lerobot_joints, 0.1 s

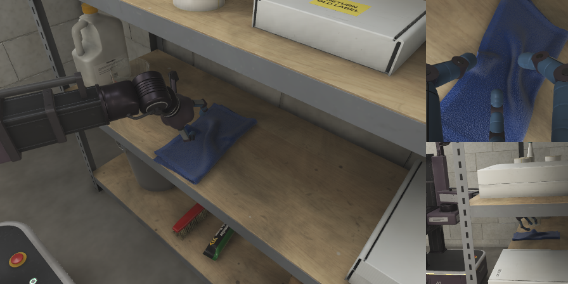R joints 23 63 63 29 -60 47, 723 -177 598, 62 19 -76, 23 -97 -5, 56, tips 0 -36 147, 32 19 147, -31 18 146. Torso joints 306. Camera 223 -709 1176, 55 50 -67, 67 -74 1
{"j1.pos": 23.2, "j2.pos": 63.2, "j3.pos": 63.2, "j4.pos": 28.7, "j5.pos": -60.2, "j6.pos": 46.9, "grip.pos": 40, "thumb_x.pos": 0.0, "thumb_y.pos": -35.8, "thumb_z.pos": 146.7, "index_x.pos": 31.7, "index_y.pos": 18.5, "index_z.pos": 146.6, "middle_x.pos": -31.3, "middle_y.pos": 18.0, "middle_z.pos": 146.4, "t1.pos": 305.6}

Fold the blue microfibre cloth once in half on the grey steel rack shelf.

{"j1.pos": 18.3, "j2.pos": 56.2, "j3.pos": 56.2, "j4.pos": 14.2, "j5.pos": -50.7, "j6.pos": 54.5, "grip.pos": 40, "thumb_x.pos": 0.0, "thumb_y.pos": -35.8, "thumb_z.pos": 146.7, "index_x.pos": 31.1, "index_y.pos": 18.2, "index_z.pos": 146.5, "middle_x.pos": -31.4, "middle_y.pos": 18.0, "middle_z.pos": 146.4, "t1.pos": 305.4}
